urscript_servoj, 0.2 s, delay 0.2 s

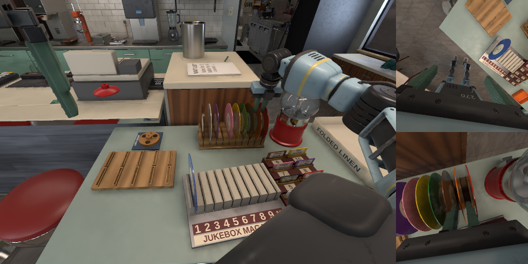R joints 107 66 -80 65 80 -86 28, 545 -603 189, 17 -10 -98, -49 -87 1, 20. L joints 138 16 -69 92 -59 115 -92, 362 48 465, 0 0 -100, 0 -100 0, 110. Torso joints 464. Base. Head -32 38. Camera 149 -46 554, 67 -42 -62, -53 -85 0
servoj([1.8621, 1.1550, -1.4032, 1.1386, 1.4000, -1.5065, 0.4904]) # right
rq_move(209) # right
servoj([2.4060, 0.2855, -1.2112, 1.5989, -1.0240, 2.0066, -1.6141]) # left
rq_move(0) # left
set_torso([0.464])
set_base([0.000, 0.000, 0.0000])
set_head([-0.5596, 0.6675])

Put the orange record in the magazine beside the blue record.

servoj([1.8530, 1.1574, -1.4030, 1.1404, 1.4010, -1.4969, 0.4909]) # right
rq_move(255) # right
